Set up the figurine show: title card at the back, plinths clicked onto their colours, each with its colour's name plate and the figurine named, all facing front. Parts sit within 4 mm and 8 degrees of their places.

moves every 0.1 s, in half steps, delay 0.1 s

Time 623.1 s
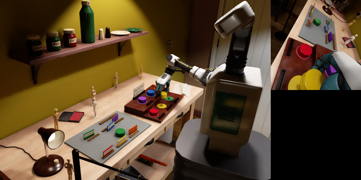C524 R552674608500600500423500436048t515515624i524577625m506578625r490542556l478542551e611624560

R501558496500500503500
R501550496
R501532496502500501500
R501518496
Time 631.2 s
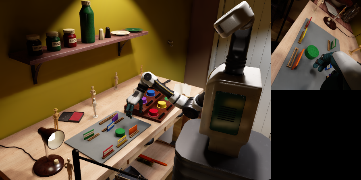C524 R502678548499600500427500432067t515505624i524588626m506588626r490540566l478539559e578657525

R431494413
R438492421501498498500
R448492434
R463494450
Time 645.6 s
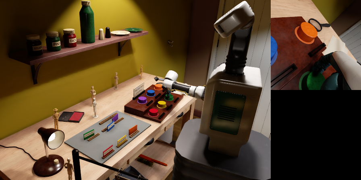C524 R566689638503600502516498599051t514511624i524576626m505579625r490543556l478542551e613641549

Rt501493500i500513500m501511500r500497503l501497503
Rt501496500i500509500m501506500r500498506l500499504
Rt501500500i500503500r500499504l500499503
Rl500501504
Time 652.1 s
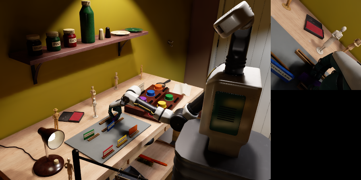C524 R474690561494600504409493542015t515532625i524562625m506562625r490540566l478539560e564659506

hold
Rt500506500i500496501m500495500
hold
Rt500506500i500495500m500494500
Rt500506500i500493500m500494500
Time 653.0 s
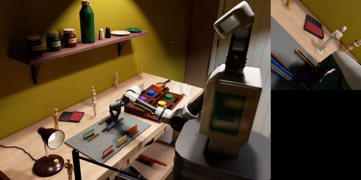C524 R474690561494600504409493542001t515538626i525554626m507553626r490540566l478539560e564659506

Rt501514495i498497498
Rt501512496m499495498r500500497l501501497
Rt501510497i499495499r500500497l501500497
Ri499494498r500500497
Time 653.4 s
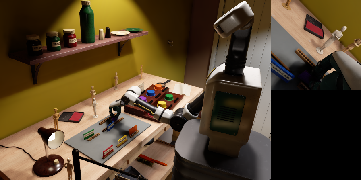C524 R474690561494600504409493542000t515541624i524556626m506555626r490540563l479540556e564659506

Rr500500497l500500498
hold
Rt501511496r500501497l500500498
hold
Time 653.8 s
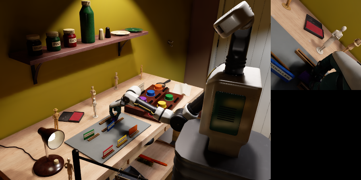C524 R474690561494600504409493542000t515540625i524555626m506554626r491540559l479540554e564659506

R501490498l500501498
R502478497500498500500r499501498
R510470497500492500500
R522470497500482500500
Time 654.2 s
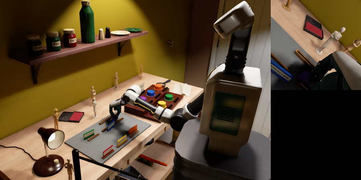C524 R475688561494600504409493540000t515540624i524555626m506554626r490541557l479541552e564659507

R541474497500470500500m500495497r500502499l500501499
R552476495500462500500
R559478496503456500500
R559478496503456500500
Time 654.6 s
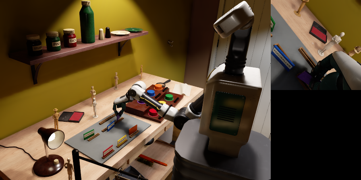C524 R484683561493600503402493518000t515540624i524555626m507555625r490543556l478541551e573661513

R559482496500456500500
R559482496500456500500
R561482497500456500500
R561482497500456500500
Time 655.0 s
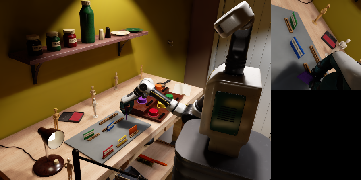C524 R495680560492600502401492489000t515540624i524555626m507555625r490543556l478542551e585660524

R561484497500456500500
R559484496500456500500
R559484496500458500500
R559484496500458500500
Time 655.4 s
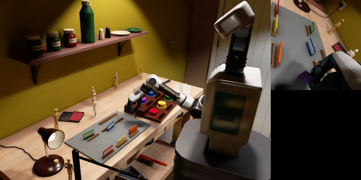C524 R506678560492600501408493461000t515540624i524555626m507555625r490543556l478542551e598655535

R558484497500458500500
R558482497500456500500
R560482499502456501500
R559484496502458501500
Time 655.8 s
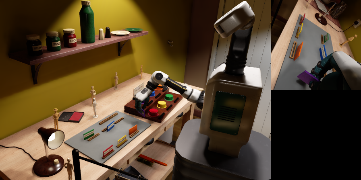C524 R518675560491600499423493436000t515540624i524555626m507555625r490543556l478542551e608647544

R559484496500458500500
R558484497500458500500
R558484497500456500500
R558484497500456500500
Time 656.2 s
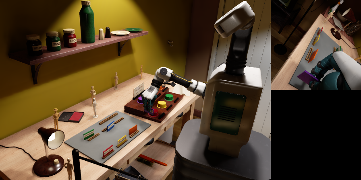C524 R529673559491600498444493417000t515540624i524555626m507555625r490543556l478542551e616638551

R559484496500456500500
R559484496500458500500
R559484496499458502500
R558482497499456502500
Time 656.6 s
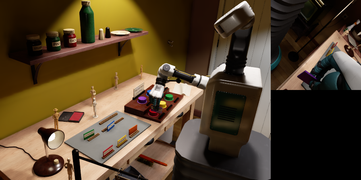C524 R541670559491599495470493405000t515540624i524555626m507555625r490543556l478542551e621630555

R555484498500458500500
R548486497500462500500
R540488498500470500500
R530490498500478500500
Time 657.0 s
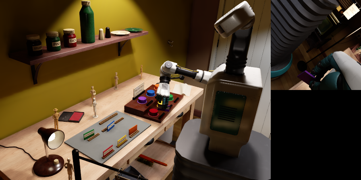C524 R550668559492599493495493400000t515540624i524555626m507555625r490543556l478542551e625624557

R518494496500488500500
hold
hold
hold
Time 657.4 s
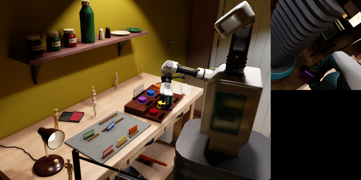C524 R553668559492599493501493400000t515540624i524555626m507555625r490543556l478542551e626621558

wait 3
R498498499
hold
hold
R498496499
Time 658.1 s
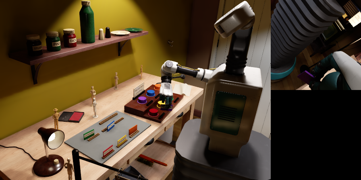C524 R553668559492599493501493400000t515540624i524555626m507555625r490543556l478542551e626622558

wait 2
B499499501
B498497504
B497494507
B495491510
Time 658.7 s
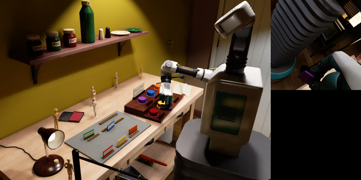C524 R552668559492599493502493400000t515540624i524555626m507555625r490543556l478542551e625622559

B494488512
B492486515
B491484518
B490482520
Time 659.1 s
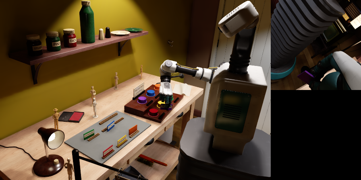C524 R553668562492599492506493400000t515540624i524555626m507555625r490543556l478542551e625622565

B489480522
B488477525
B487475528
B485473530
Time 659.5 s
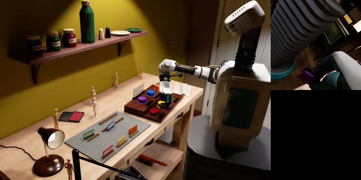C524 R552668565493599492513493401000t515540624i524555626m507555625r490543556l478542551e625622574

B484472532
B484470534
B483467536
B482466537
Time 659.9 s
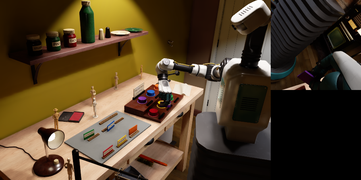C524 R552668570494599491523493403000t515540624i524555626m507555625r490543556l478542551e623622586

Rt502511496 B481465538
B481464540
B480463541
B480462542
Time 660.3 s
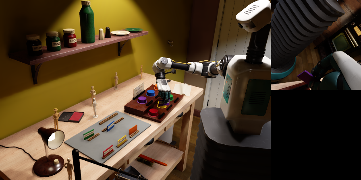C524 R550668576495599490534493406000t515540624i524555626m507555625r490543556l478542551e619622599

B479460543
B480460543
B479460544
B479460545
